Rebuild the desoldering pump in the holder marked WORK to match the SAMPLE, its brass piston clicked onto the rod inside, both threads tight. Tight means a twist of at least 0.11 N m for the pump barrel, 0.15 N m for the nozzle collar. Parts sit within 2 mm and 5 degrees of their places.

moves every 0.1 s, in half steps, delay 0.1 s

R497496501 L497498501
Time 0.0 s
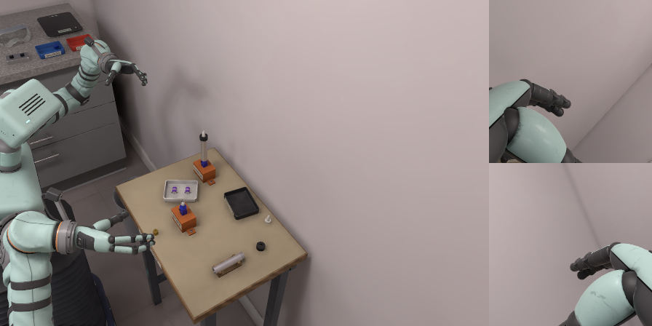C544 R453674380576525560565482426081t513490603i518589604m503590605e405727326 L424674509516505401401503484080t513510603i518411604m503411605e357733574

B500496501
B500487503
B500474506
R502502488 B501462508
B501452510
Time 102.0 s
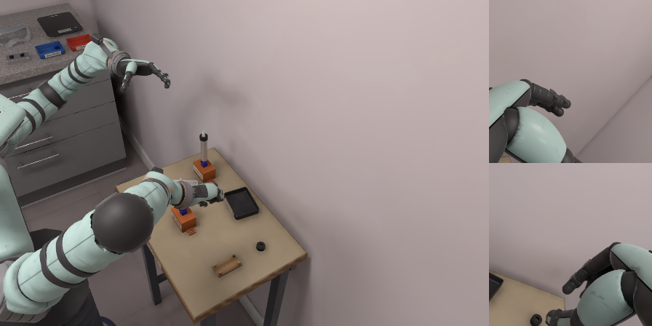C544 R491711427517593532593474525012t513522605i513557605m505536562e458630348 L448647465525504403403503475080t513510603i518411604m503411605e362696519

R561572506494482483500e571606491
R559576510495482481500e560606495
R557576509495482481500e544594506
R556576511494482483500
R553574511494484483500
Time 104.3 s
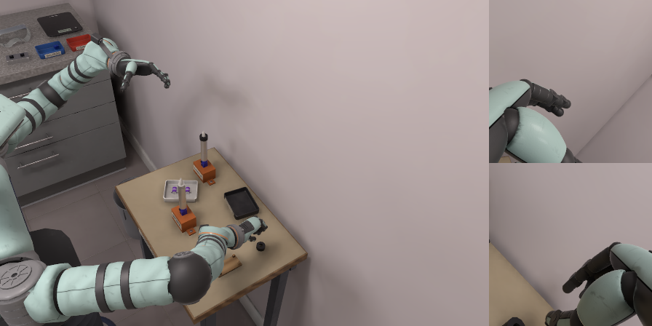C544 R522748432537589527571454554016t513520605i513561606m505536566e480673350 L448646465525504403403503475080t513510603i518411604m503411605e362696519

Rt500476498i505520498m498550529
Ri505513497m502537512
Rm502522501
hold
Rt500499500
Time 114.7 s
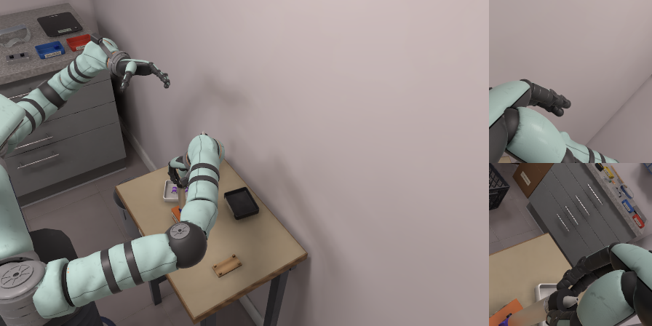C544 R465724457500600500427500568020t513522604i520554605m505555605e477677371 L447646465525504403403503475080t513510603i518411604m503411605e362696519

Re500514504
hold
R497498496
hold
R498498495
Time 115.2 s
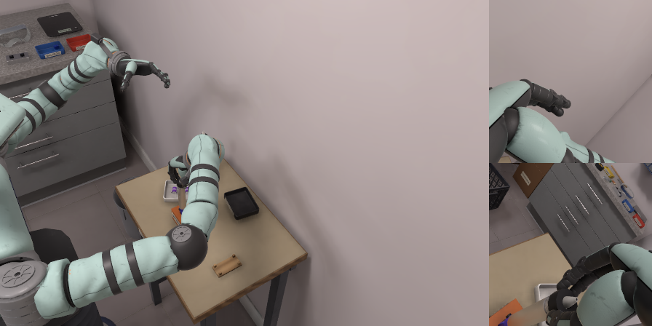C544 R465723457500600500427500568020t513522604i520554605m505556605e478679371 L448646465525504403403503475080t513510603i518411604m503411605e362696519

hold
hold
R502498497
hold
hold
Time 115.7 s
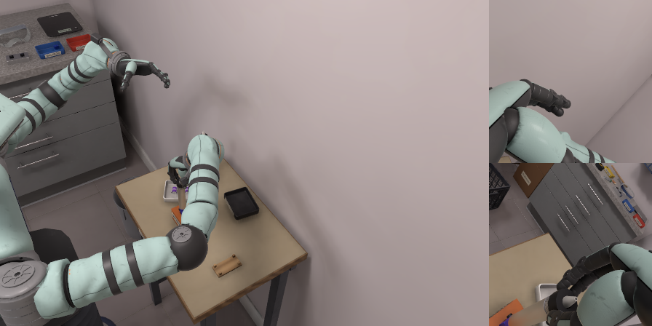C544 R465723457500600500427500568020t512522604i520554605m505556605e478679370 L448646465525504403403503475080t513510603i518411604m503411605e362696519

R498500499
hold
R497500498
R497502496
R499504497
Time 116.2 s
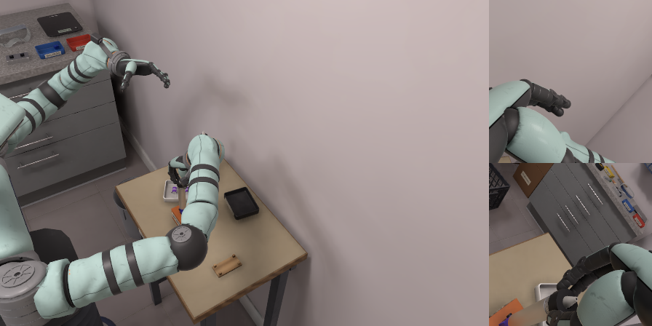C544 R465723457500600500427500568020t512522604i520554605m505556605e478679371 L447646465525504403403503475080t513510603i518411604m503411605e362696519

hold
R499502497
hold
hold
R501500498
R501496498
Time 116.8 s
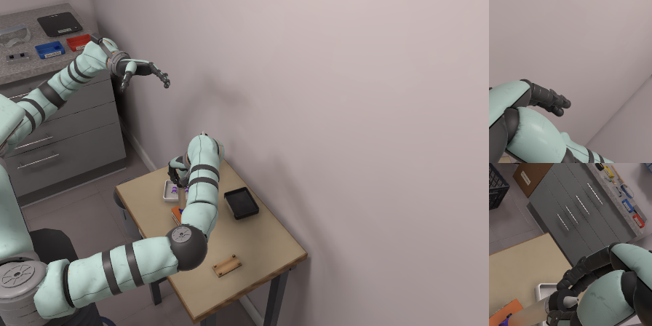C544 R465724457500600500427500568020t512522604i520554605m505556605e478679371 L447646465525504403403503475080t513510603i518411604m503411605e362696519

hold
R497498498
hold
R495498497
R496498495
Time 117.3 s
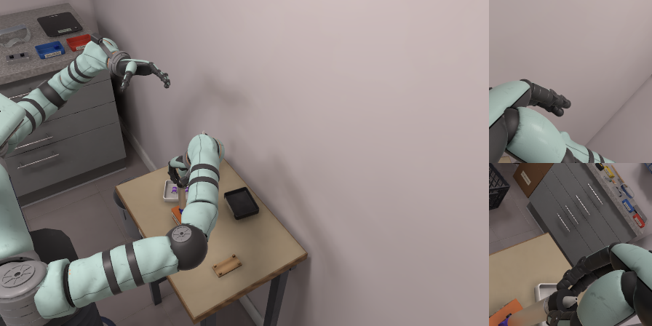C544 R465723457500600500427500568020t512522604i520554605m505556605e478679371 L448646465525504403403503475080t513510603i518411604m503411605e362696519

R498498495
R500498496
R500498496
R502498497
hold
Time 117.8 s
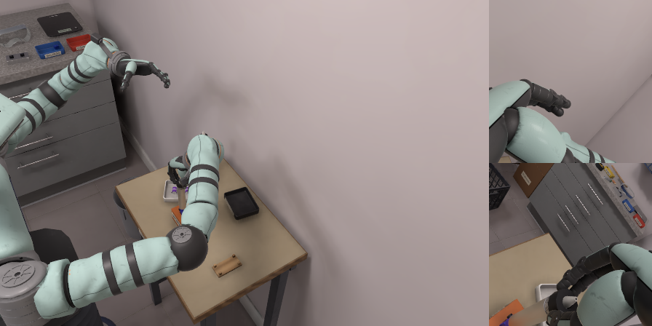C544 R465723457500600500427500568020t512522604i520554605m505556605e478679370 L448646465525504403403503475080t513510603i518411604m503411605e362696519

R500498500
hold
R498500499
R497502498
R497502496
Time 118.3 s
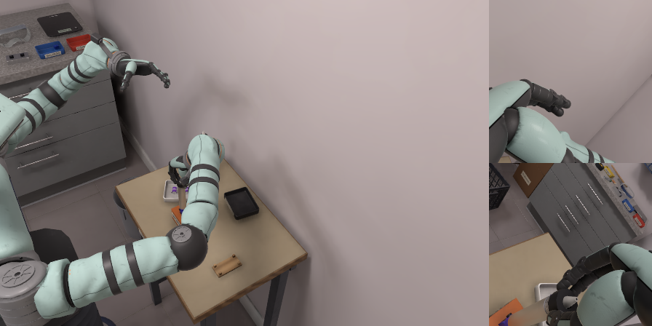C544 R465724457500600500427500568020t512522604i520554605m505556605e478679371 L447646465525504403403503475080t513510603i518411604m503411605e362696519

hold
R499502497
hold
Rt499512497i499494498m501495499
hold
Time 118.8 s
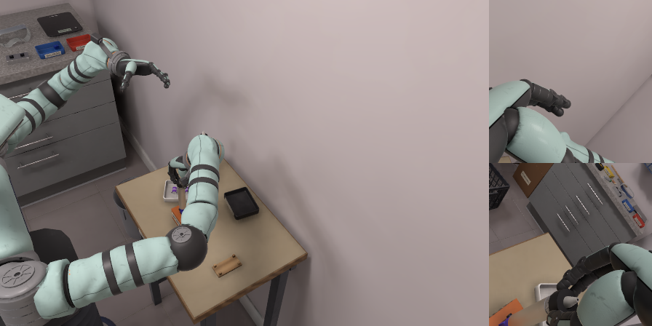C544 R465724457500600500427500568020t512522604i520554605m505556605e478679371 L447646465525504403403503475080t513510603i518411604m503411605e362696519

hold
R501500498
R501496498
R498494499t502512498
R497494498
